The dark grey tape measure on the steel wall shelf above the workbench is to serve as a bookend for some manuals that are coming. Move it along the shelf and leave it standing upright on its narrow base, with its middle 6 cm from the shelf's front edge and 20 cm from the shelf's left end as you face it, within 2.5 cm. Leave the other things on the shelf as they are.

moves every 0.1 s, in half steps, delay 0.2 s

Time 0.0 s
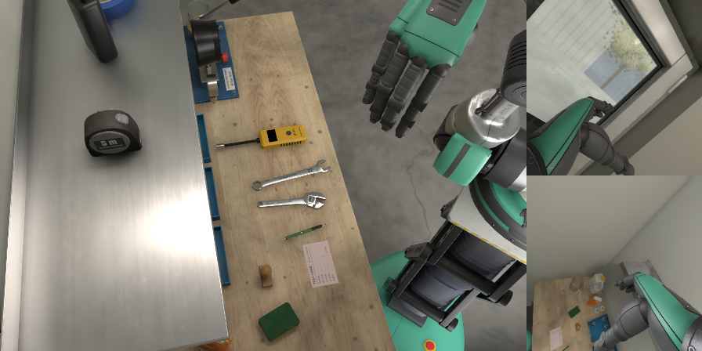C562 R548611336500600500445500417096t515488623i521606624m504606625r487607622l472604602e603632365 L657632254415502448448513584096t515512623i521394624m504394625r487393622l472396602e755677283

hold
R490500501501498504500t500506501i500494501m500494500r500494500l500496502
R474502503505494511500t500511501i500489501m500488500r500488500l500491504e494498508
R455506504507492519500t500508502i500496501m500496500r500493500l500495503e493498512
R439508506509488525500t500522502i500490501m500494500r500495500l500496502e493498512
R427512507510486528500t500502500i500497500m500497500e490500509
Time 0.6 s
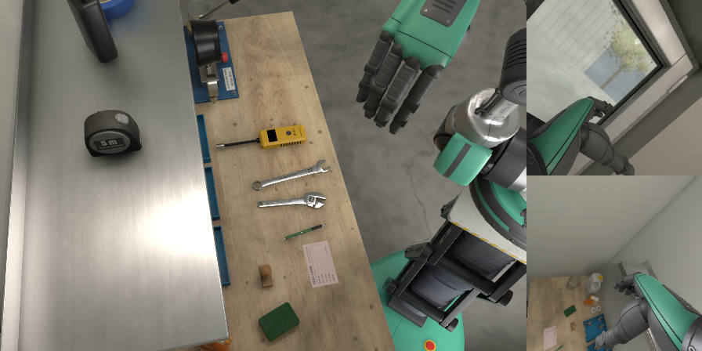C562 R543612337492600503448499415085t515497625i521597626m504598625r488597622l472598606e602632367 L657632254415502447448513584096t515512623i521394624m504394625r487393622l472396602e755678283

R421514505511486532500t500511500i500493500m500495500e491500505
R416516504511484534500t500492498i500503499m500499500e493500504
R414518504511484534500t500505500i500496500m500497500e493500504
R412520505511484534500t500492499i500503500m500501500e493498504 L500498500
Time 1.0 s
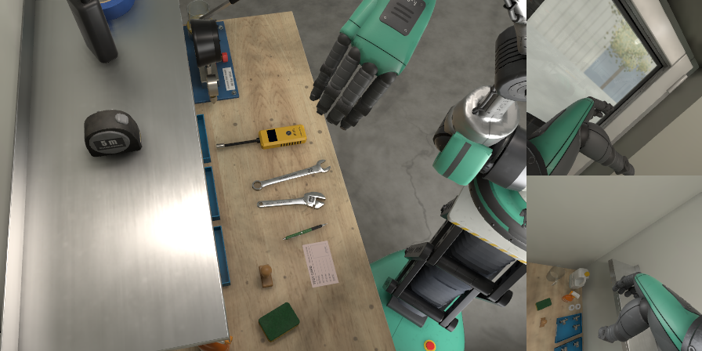C562 R525615339470595509458495409071t515507625i521591626m504594625r488595622l472596607e599632368 L657632254415502447448513584096t515512623i521394624m504394625r487393622l472396602e755678283

R408522506511484534500i500502500m500501500e491500505
R406524506511484534500e487500506
R406528504511484534500e486500508
R404530505511484534500e482500511
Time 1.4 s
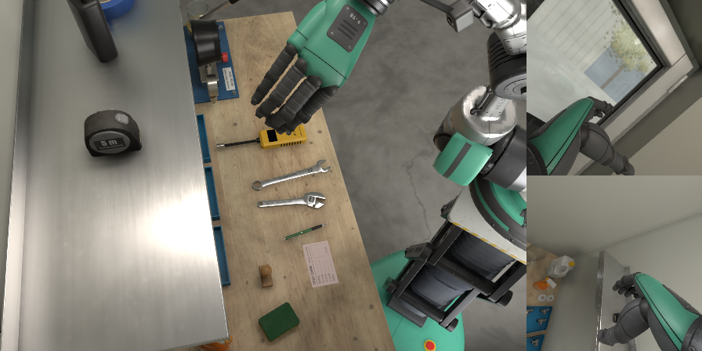C562 R505619340447584512470495405079t515500625i521594626m504594625r488595622l472596607e597632369 L657632254415502447448513584096t515512623i521394624m504394625r487393622l472396602e755677283

R402530506511484534500e476502502
R408530504511486532500e472506489
R418528503510488528500e471510483
R436522503508490523500e473512483
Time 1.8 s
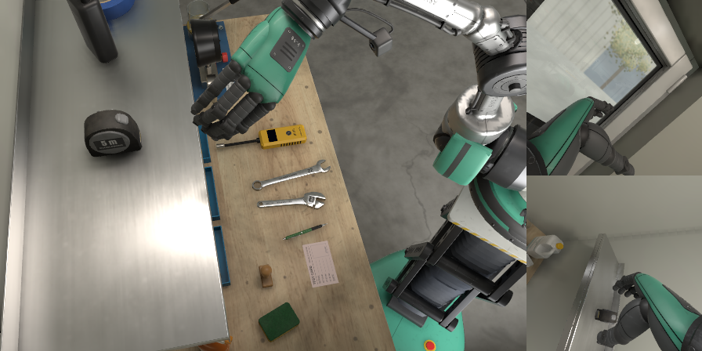C562 R484624341427568511482497402080t515499624i521594626m504594625r488595622l472596607e591633370 L657632254415502447448513584096t515512623i521394624m504394625r487393622l472396602e755677283

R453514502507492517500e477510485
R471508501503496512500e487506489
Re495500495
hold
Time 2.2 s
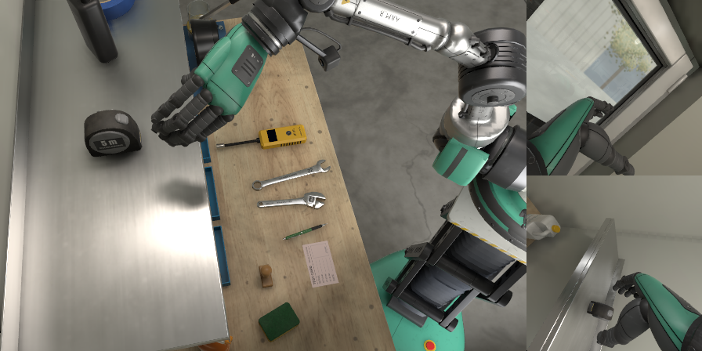C562 R473628341419558510488500401080t515499624i521594626m504594625r488595622l472596607e586635367 L656632254415502447448513584096t515512623i521394624m504394625r487393622l472396602e755677283

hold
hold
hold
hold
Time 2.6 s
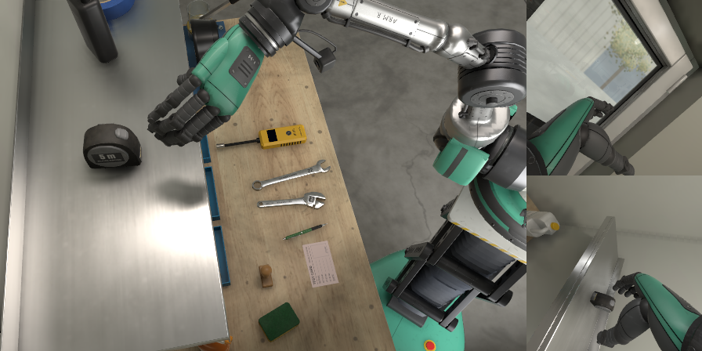C562 R473627342418557510488500401080t515499624i521594626m504594625r488595622l472596607e586635367 L657632254415502447448513584096t515512623i521394624m504394625r487393622l472396602e755677283

R499500498
R505500480
R509500458
R513498441
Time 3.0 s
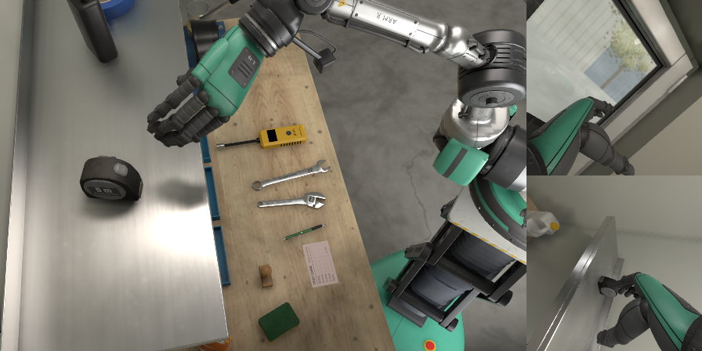C562 R473628340418557510488500401080t515499624i521594626m504594625r488595622l472596607e587635366 L657632254415502447448513584096t515512623i521394624m504394625r487393622l472396602e755677283

R512498437e502504485
R510500445e501500498
R507498463e501498504
R504500482
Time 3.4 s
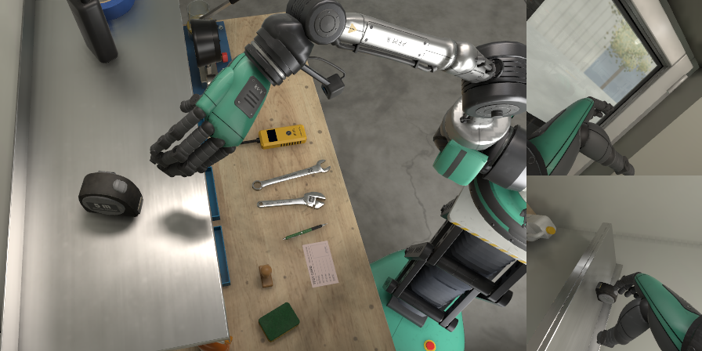C562 R476628328418557510488500401080t515499624i521594626m504594625r488595622l472596607e587636362 L657632253415502447448513584096t515512623i521394624m504394625r487393622l472396602e755678283

R501500498
hold
hold
R492508486500498500500t500502500i500499500m500497500r500498500l501492503
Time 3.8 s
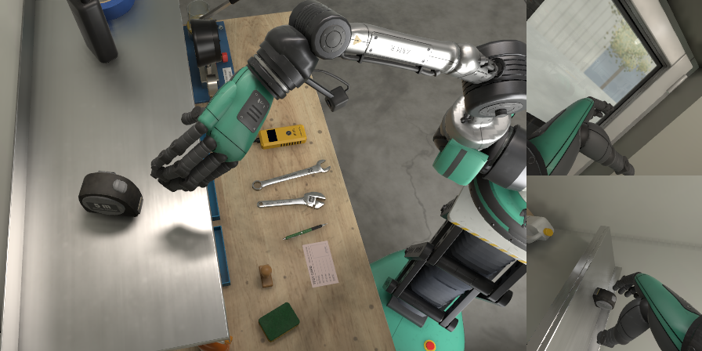C562 R476628326418557510488500401080t515499624i521594626m504594625r488595622l472596607e588635362 L657632254415502447448513584096t515512623i521394624m504394625r487393622l472396602e755677283

R480520472t500504500i500493500m500495500r500495500
R464530460t500504500i500492500m500495500
R453534455499498498500t500504500i500497500m500495500r500495500l500498500
R440536460t500504500i500497500m500495500r500495500
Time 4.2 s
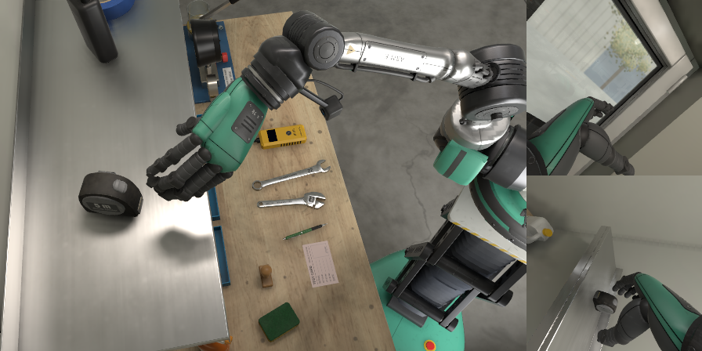C562 R473631321418557509489500401071t515503625i521588626m504590625r488591622l473588609e584637360 L657632254415502447448513584096t515512623i521394624m504394625r487393622l472396602e755677283

R432530471500498500500t500504500m500497500
R440522483t500503500i500499500m500499500
R452514492t501514500i500494500m500496500
R467504499t500502500i500500499m500499500
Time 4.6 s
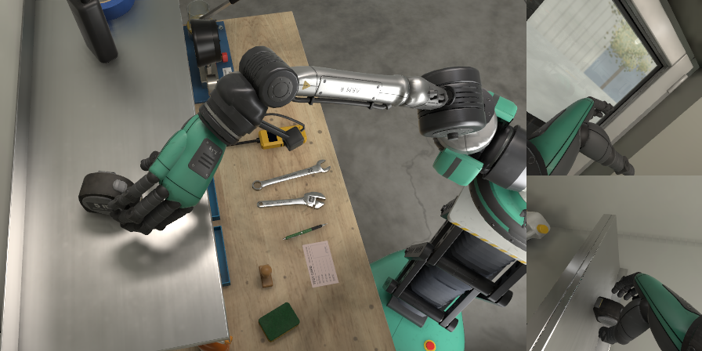C562 R460638314419558508490500400064t515507625i521585626m504586625r488586622l473588609e568646358 L656632254415502448448513584096t515512623i521394624m504394625r487393622l472396602e755677283

R478502502t500498500i500501500
Ri500503500m500502500
hold
hold
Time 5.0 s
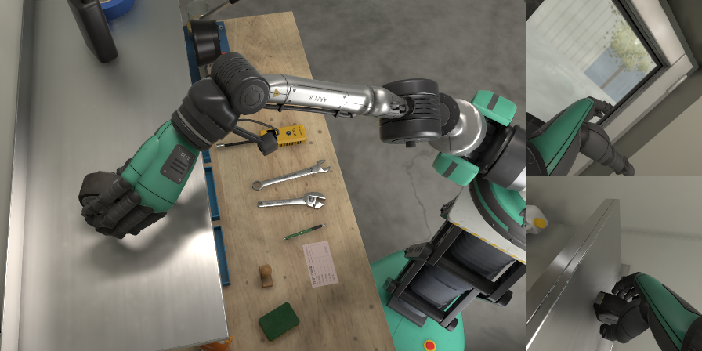C562 R454639314419558508490500400061t515509625i521585626m504585625r488586622l473588609e559653360 L657632254415502447448513584096t515512623i521394624m504394625r487393622l472396602e755677283

hold
hold
hold
Rt500504500i500496500m500495500r500495500l500494500
hold
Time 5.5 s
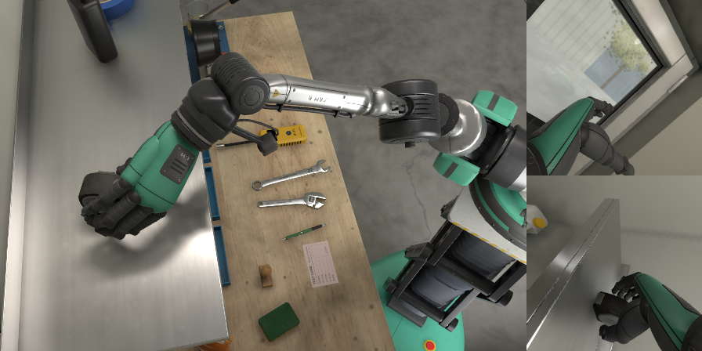C562 R454639314419558508490500400062t515509625i521585626m504585625r488586622l473588609e559653359 L657632254415502447448513584096t515512623i521394624m504394625r487393622l472396602e755677283

Rt500504500i500496500m500495500r500495500l500495500
Rt500504500i500495500m500495500r500495500l500495500
Rt500504500i500495500m500495500r500495500l500495500
Rt500504500i500495500m500495500r500495500l500495500
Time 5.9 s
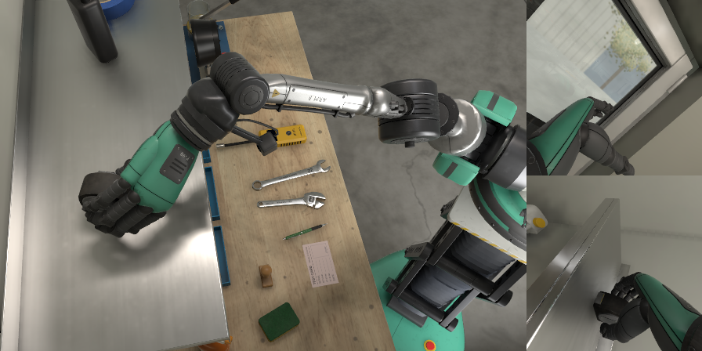C562 R454639314419558508490500400052t515513625i521580626m504579625r488580622l473580609e559653359 L657632254415502447448513584096t515512623i521394624m504394625r487393622l472396602e755677283

Rt500504500i500494500m500495500r500495500l500495500
Rt500504500i500494500m500495500r500495500l500495500
Rt500505500i500494500m500495500r500495500l500495500
Rt500505500i500494500m500495500r500495500l500495500
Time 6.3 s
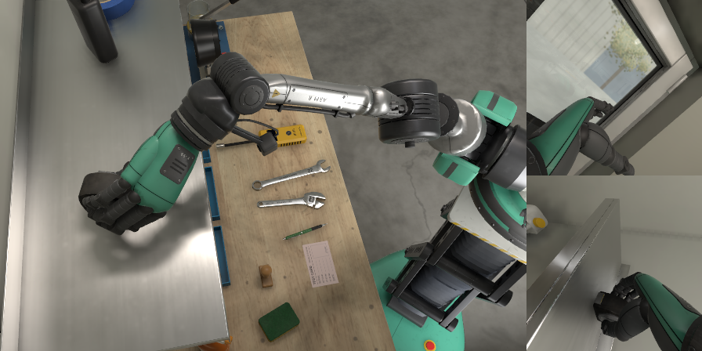C562 R454639314419558508490500400040t515518625i521572626m504572625r488573622l473573609e559653359 L657632254415502447448513584096t515512623i521394624m504394625r487393622l472396602e755677283

Rt500505500i500494500m500495500r500495500l500495500
Rt500505500i500494500m500495500r500495500l500495500
Rt500501500i500499500m500494500r500495500l500495500
Rt500510498i500495499m500498499r500494500l500496500
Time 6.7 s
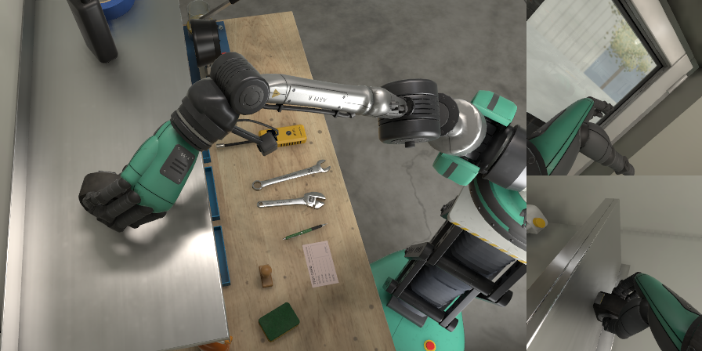C562 R454639314419558508490500400030t515522625i521566626m504567626r488567622l473567609e559653359 L657632254415502447448513584096t515512623i521394624m504394625r487393622l472396602e755677283

Rt501521495i500490497m500497498r500497499
Rt502529491i499486495m500495497r500496499
R503496503t502527491m500494497r500495498
R509490504500498500500t502527491i499484495m500492497l500498500
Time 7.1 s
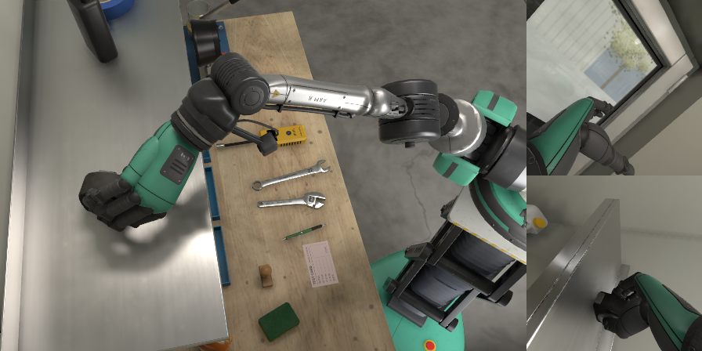C562 R454639314419558508490500400027t516524625i521566626m504566625r487566622l473563609e559653359 L657632254415502447448513584096t515512623i521394624m504394625r487393622l472396602e755677283

R520482505500492500500i500483495
R531474508501484502500t499526492r501496499
R541474514501478502500
R553476519500472500500
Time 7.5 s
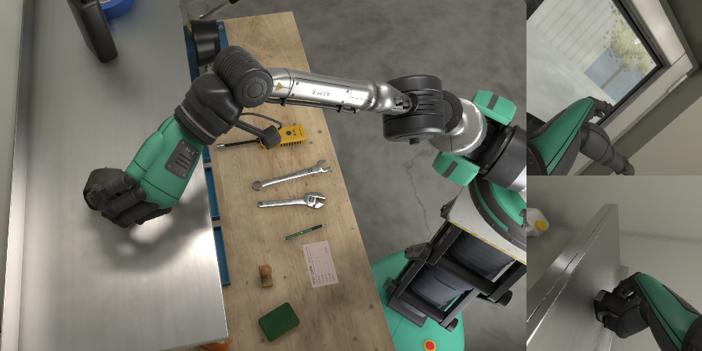C562 R457636315418558503496500400026t518525624i521566626m504566625r487564622l473561609e562649361 L656632254415502447448513584096t515512623i521394624m504394625r487393622l472396602e755677283

R553486521500472500500e545462521
R544498517500476500500e542470511
R530510511500484500500e533480506
R516516506500492500500t497527492
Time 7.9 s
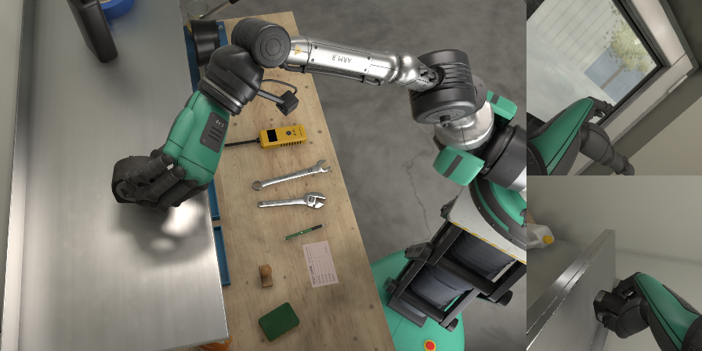C562 R468633318419557488515500401026t518525625i521566626m504566625r488564622l473561609e572641365 L657632254415502447448513584096t515512623i521394624m504394625r487393622l472396602e755677283

R509514502
hold
hold
R502498501
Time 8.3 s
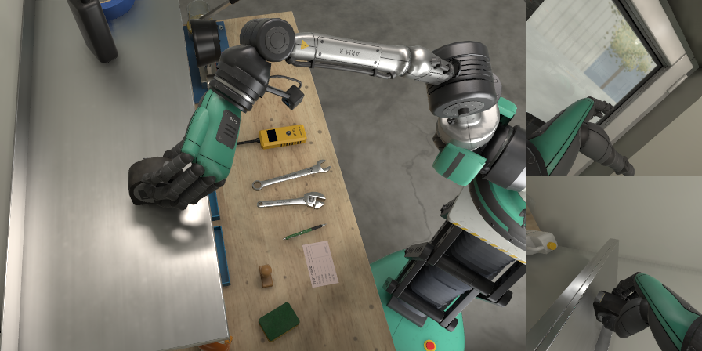C562 R470636318419557485519500402026t516524625i521566626m504566625r488565622l473561609e576639365 L656632254415502447448513584096t515512623i521394624m504394625r487393622l472396602e755677283

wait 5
R502496499
hold
Rt498527491m501493498
hold
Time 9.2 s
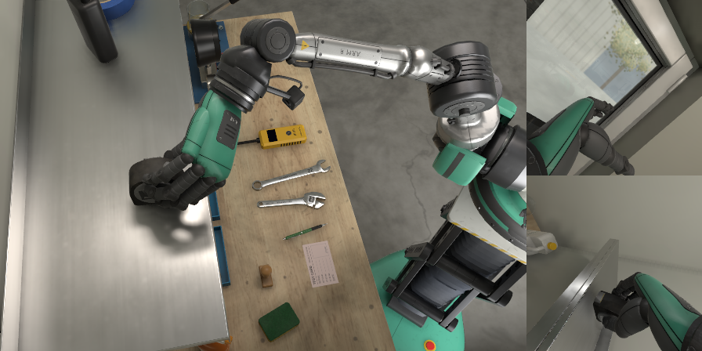C562 R470636318419557485519501402026t516524625i521566626m504566625r488565622l473561609e576639365 L656632254415502447448513584096t515512623i521394624m504394625r487393622l472396602e755677283

hold
R502504501
R502508501
R502510499
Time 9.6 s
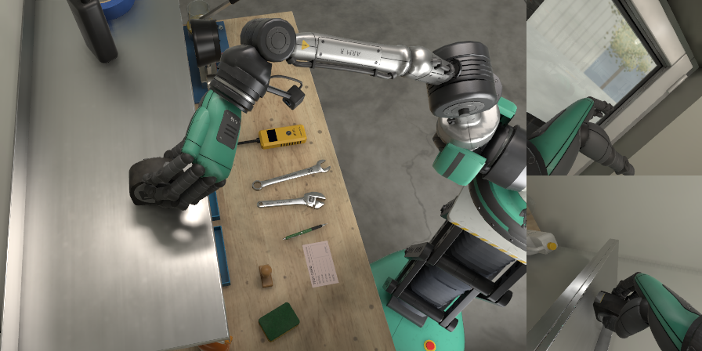C562 R470636318419557485519501402026t516524625i521566626m504566625r488565622l473561609e576639365 L656632254415502447448513584096t515512623i521394624m504394625r487393622l472396602e755677283

R502508499
R502510501e506500490
R502510501e507500486
R500512500e506500490
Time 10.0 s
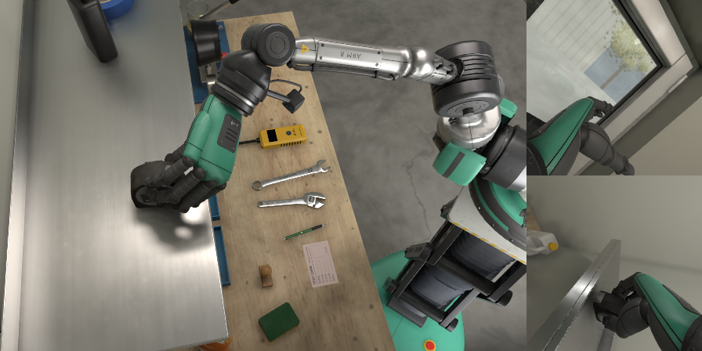C562 R470638318419557485519500402026t516524625i521566626m504566625r488565622l473561609e577639364 L657632254415502447448513584096t515512623i521394624m504394625r487393622l472396602e755677283

R500496500e495500505
hold
hold
hold
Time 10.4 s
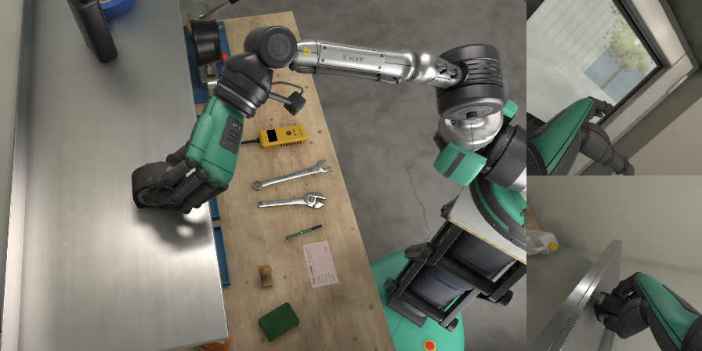C562 R471639318419557485519501402027t514524625i521565626m504566626r488566622l472561609e577639364 L657632254415502447448513584096t515512623i521394624m504394625r487393622l472396602e755678283

hold
hold
Rt500514497i500492498m500496499r500497499
R500496500t499500500i500499500m500499500r500499500
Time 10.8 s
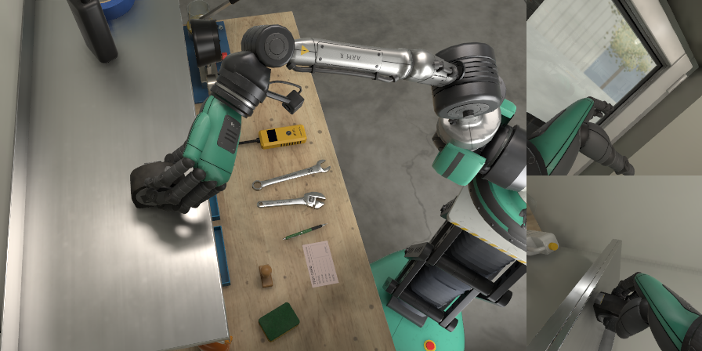C562 R470639318419557485519501402027t514524625i521565626m504566626r488566622l472561609e577639364 L656632254415502447448513584096t515512623i521394624m504394625r487393622l472396602e755677283

Rt500499500i500501500m500501500r500501500l500501500
Rt499499500i500502500m500502500r500502500l500502500
Rt499499500i500502500m500503500r500503500l500503500
R502498501t499498500i500503500m500503500r500503500l500504500
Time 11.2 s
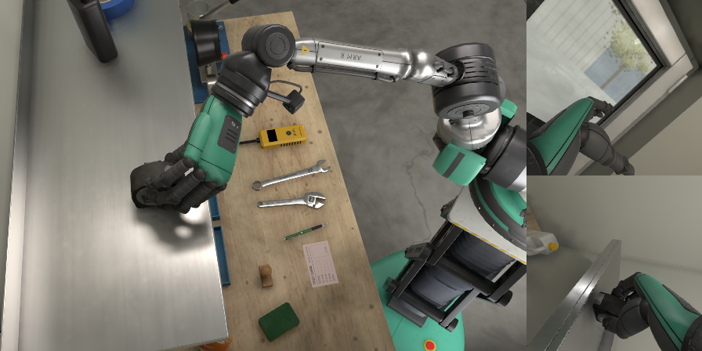C562 R470638318419557485519501402030t515521625i521566626m504567626r487567622l472561609e577639364 L656632254415502447448513584096t515512623i521394624m504394625r487393622l472396602e755678283

R502498501t500494499i500508499m500508499r500509500l500511500
R504498501t501491499i500513499m500512499r500511499l499516501
R513498503t501490500i500514500m500513500r500512499l499518500
R522498504r500509499l501512500e527490493
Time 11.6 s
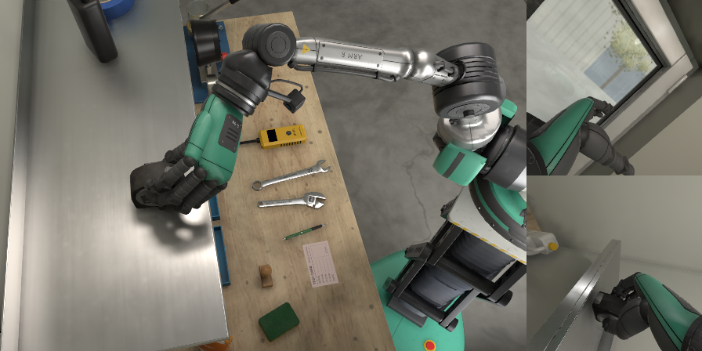C562 R471638318419557485519501402041t514517625i521573625m504573625r487574622l472570609e578639364 L657632254415502447448513584096t515512623i521394624m504394625r487393622l472396602e755678283

R539496508l501506499e544488488
R557494512r500502500l501502500e560480500
R570492514e572474522
R576492515l500501500e577474533
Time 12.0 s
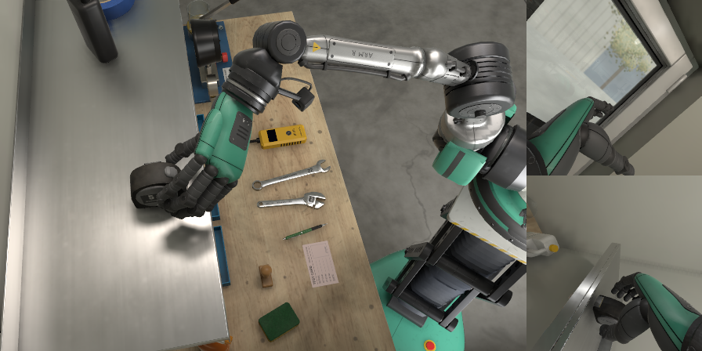C562 R476638320419557485519501402060t515509625i521584626m504584626r487585621l472586609e587636363 L656632254415502447448513584096t515512623i521394624m504394625r487393622l472396602e755678283

R573494516e572484514
R559496513e561496488
R542496509e544502478
R530498502e530504482
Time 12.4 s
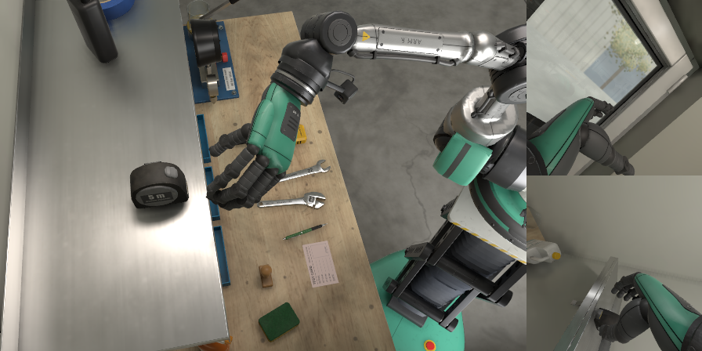C562 R492636323419556485519501402061t515509625i521584626m504584626r487585621l472587609e602632366 L657632254415502447448513584096t515512623i521394624m504394625r487393622l472396602e755677283

R515500500e516504490
Re503502495
hold
hold
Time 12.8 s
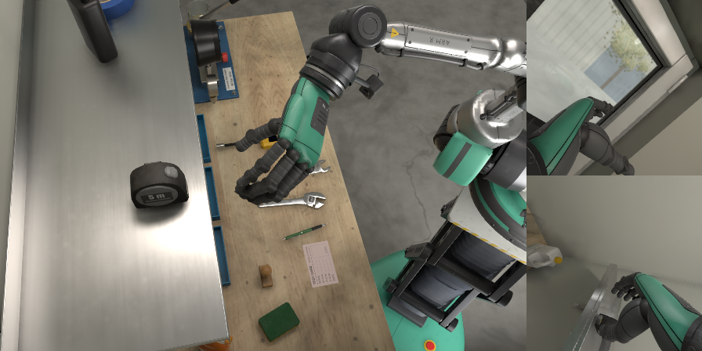C562 R497636323419557485519501402061t515509625i521584626m504584626r487585621l472587609e606633363 L657632253415502447448513584096t515512623i521394624m504394625r487393622l472396602e755678283

hold
hold
hold
hold
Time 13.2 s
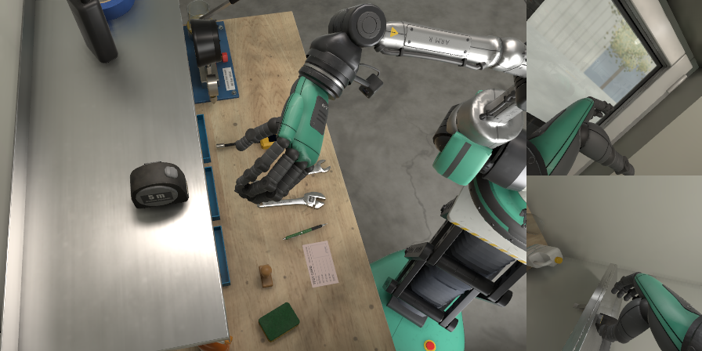C562 R497636324419557485519501402061t515509625i521584626m504584626r487585621l472587609e606633363 L657632254415502447448513584096t515512623i521394624m504394625r487393622l472396602e755677283

hold
hold
R501500502
hold
hold
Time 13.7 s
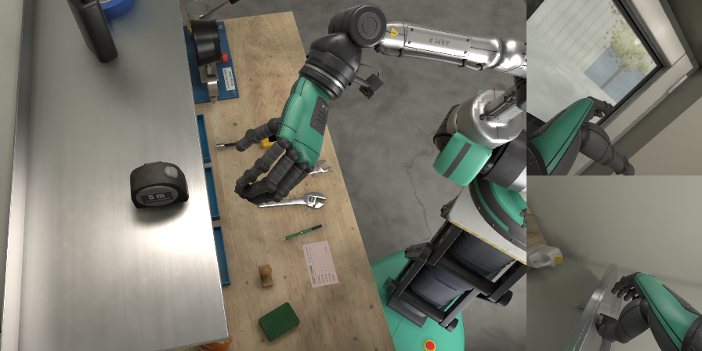C562 R497636324419557485519501402061t515509625i521584626m504584626r487585621l472587609e606633363 L657632254415502447448513584096t515512623i521394624m504394625r487393622l472396602e755677283

hold
hold
hold
hold
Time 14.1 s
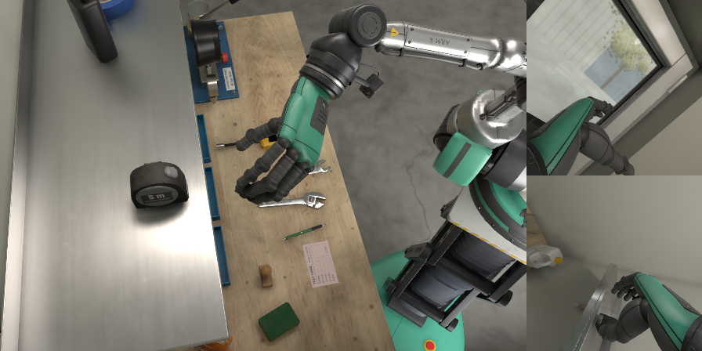C562 R497636324419557485519501402061t515509625i521584626m504584626r487585621l472587609e606633363 L657632254415502447448513584096t515512623i521394624m504394625r487393622l472396602e755677283

hold
hold
hold
hold
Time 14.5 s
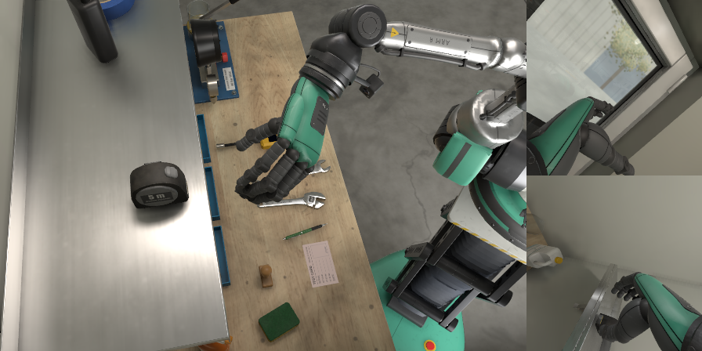C562 R497636324419557485519501402061t515509625i521584626m504584626r487585621l472587609e606633363 L657632254415502447448513584096t515512623i521394624m504394625r487393622l472396602e755678283

done
